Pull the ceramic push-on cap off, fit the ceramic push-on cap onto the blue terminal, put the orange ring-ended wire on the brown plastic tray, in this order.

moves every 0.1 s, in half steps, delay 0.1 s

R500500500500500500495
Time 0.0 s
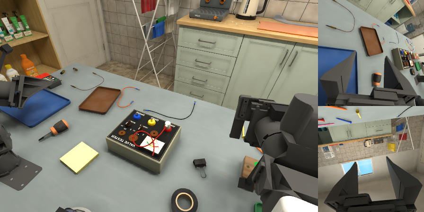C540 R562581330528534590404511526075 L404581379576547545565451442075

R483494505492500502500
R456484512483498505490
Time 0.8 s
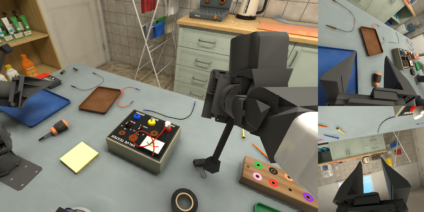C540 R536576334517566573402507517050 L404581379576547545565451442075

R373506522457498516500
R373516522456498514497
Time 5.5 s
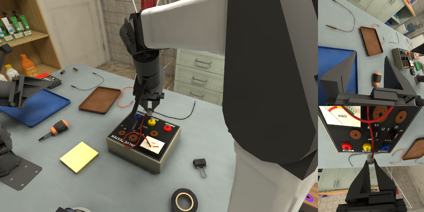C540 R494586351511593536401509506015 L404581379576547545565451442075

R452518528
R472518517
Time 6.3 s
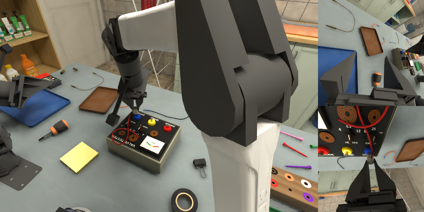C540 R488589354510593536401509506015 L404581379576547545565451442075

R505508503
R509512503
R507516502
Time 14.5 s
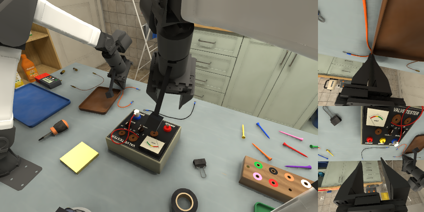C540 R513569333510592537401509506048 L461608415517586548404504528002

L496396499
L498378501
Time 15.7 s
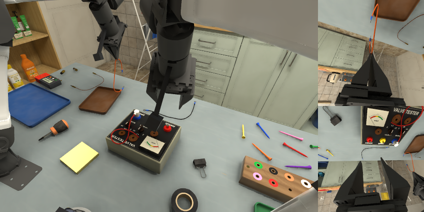C540 R513569333510592537401509506048 L458572412517586548404504528002

hold
hold
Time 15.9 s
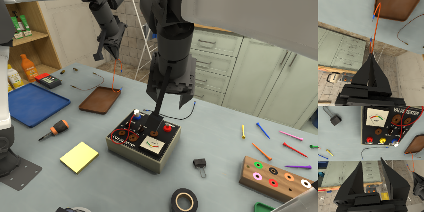C540 R513569333510592537401509506048 L458572412517586548404504528002

hold
hold
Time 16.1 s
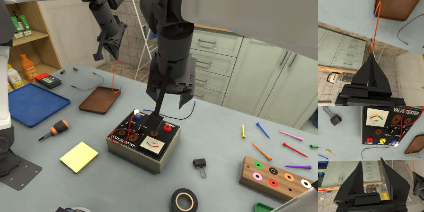C540 R513569333510592537401509506048 L458572412517586548404504528002

hold
L488480476502502499500
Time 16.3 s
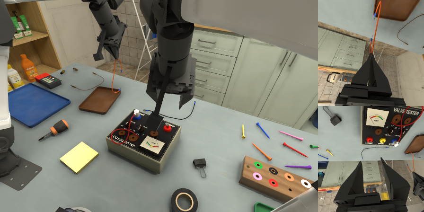C540 R513569333510592537401509506048 L458572412517586548404504528002

L479474454500506500500
L466478433500508500500
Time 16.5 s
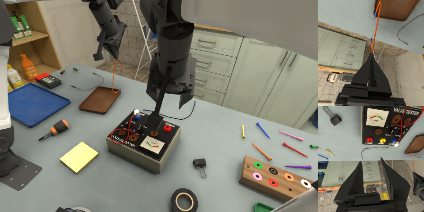C540 R513569333510592537401509506048 L458571410517586548404504528002

L466492425498510501500
L465510423498510501500
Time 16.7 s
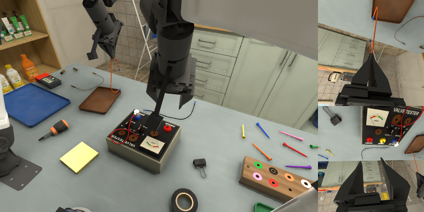C540 R513569333510592537401509506048 L454568403519586547405504531002

L469526430498510501500
L478544459498508501500
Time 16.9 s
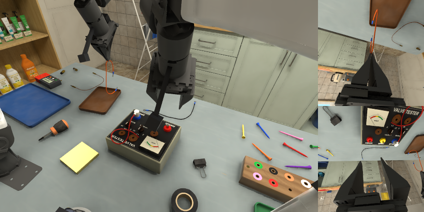C540 R513569333510592537401509506048 L452569398520586546406504533002

L489558491
L500568519
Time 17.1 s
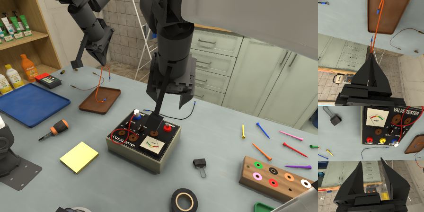C540 R513569333510592537401509506048 L450574395520587545406503535002

L500572534
L492574542
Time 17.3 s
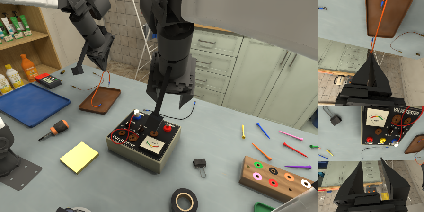C540 R513569333510592537401509506048 L450579397521587545407504536002

L484574541
L469568533
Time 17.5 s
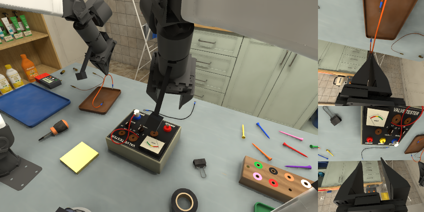C540 R513569333510592537401509506048 L449585401521586546407504536002

L455562525
L453558517
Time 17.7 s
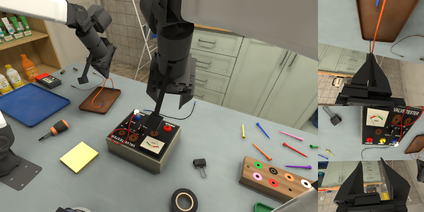C540 R513569333510592537401509506048 L447591403521587546407504536002

L457558511
L470558505
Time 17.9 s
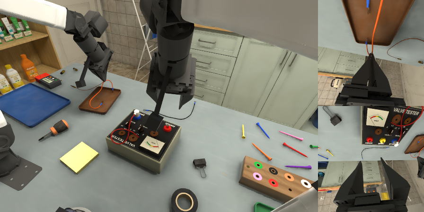C540 R513569333510592537401509506048 L443595405521586546407504536002

L478558503
L488552502
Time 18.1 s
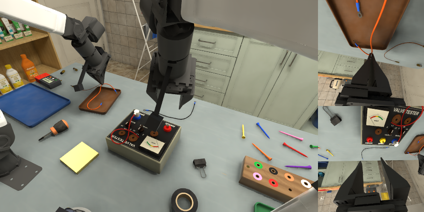C540 R513569333510592537401509506048 L440600405521587545407504536002

L492544501
L496530499
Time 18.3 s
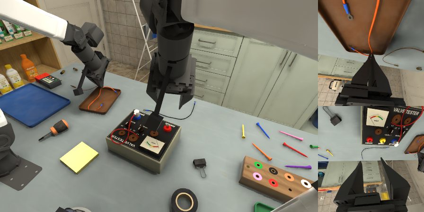C540 R513569333510592537401509506048 L439604406521587545407504536002

hold
hold
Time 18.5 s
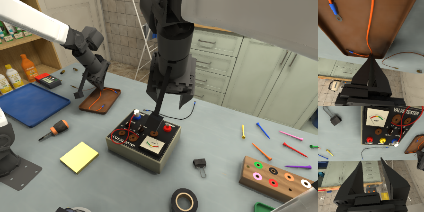C540 R513569333510592537401509506048 L439606406521587546407504536002

hold
L499506498498500501513
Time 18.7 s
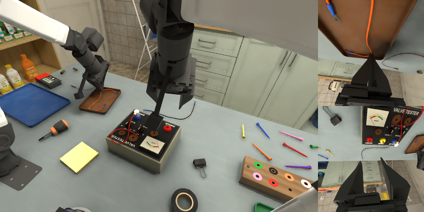C540 R513569333510592537401509506048 L439606406521587546407503536002

hold
hold
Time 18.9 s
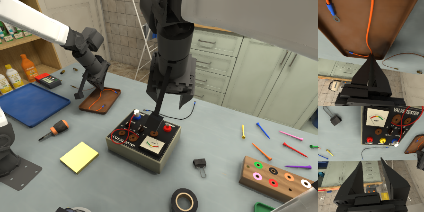C540 R513569333510592537401509506048 L439606406521587545407503536015

L498504501
L498492501
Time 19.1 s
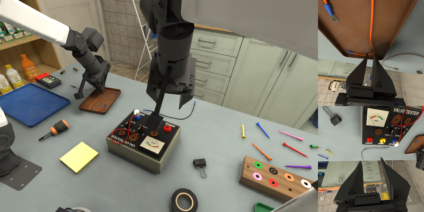C540 R513569333510592537401509506048 L439606406520587545407503536015

L497470499
L496442495500500500509
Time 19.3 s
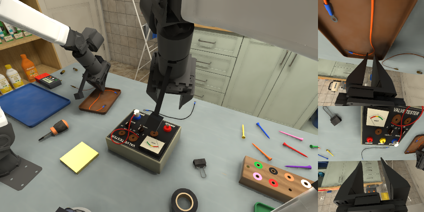C540 R513569333510592537401509506048 L439606406520587545407503536015

L492414488
L489398478501500497524
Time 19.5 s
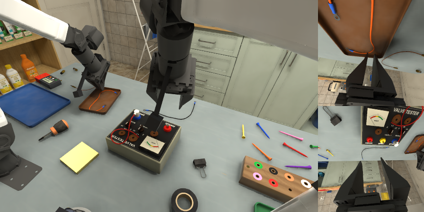C540 R513569333510592537401509506048 L438601405520587544407503536024

L486396471
L486408469502502499509
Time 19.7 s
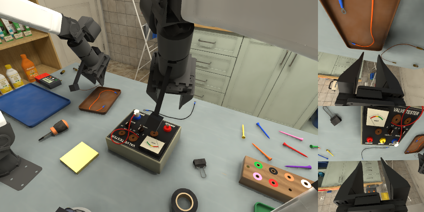C540 R513569333510592537401509506048 L437592403521587545407504535042

L487426473
L490448480500500500500
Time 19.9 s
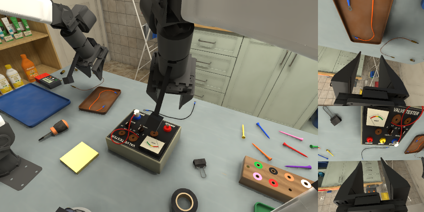C540 R513569333510592537401509506048 L436585400521587545407504536050

L492470488
hold
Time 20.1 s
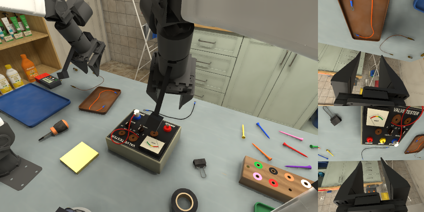C540 R513569333510592537401509506048 L435581399521587545407504536050

hold
hold
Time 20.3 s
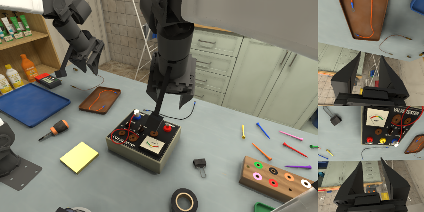C540 R513569333510592537401509506048 L435581398520587544407504536050

hold
hold
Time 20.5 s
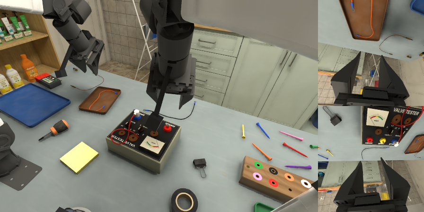C540 R513569333510592537401509506048 L435581398520587544407504536050

hold
hold
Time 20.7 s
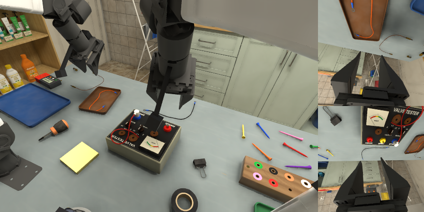C540 R513569333510592537401509506048 L435581398520587544407504536050

hold
hold
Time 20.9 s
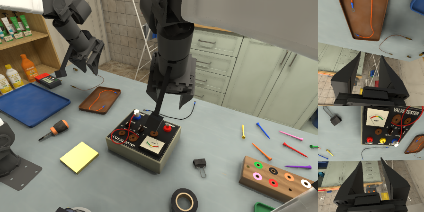C540 R513569333510592537401509506048 L435581398520587544407504536050

hold
hold
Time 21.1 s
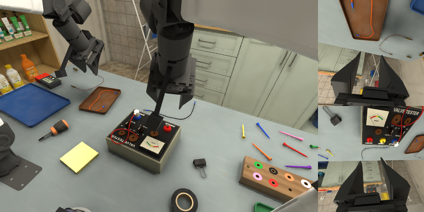C540 R513569333510592537401509506048 L435581398520587544407504536050

done
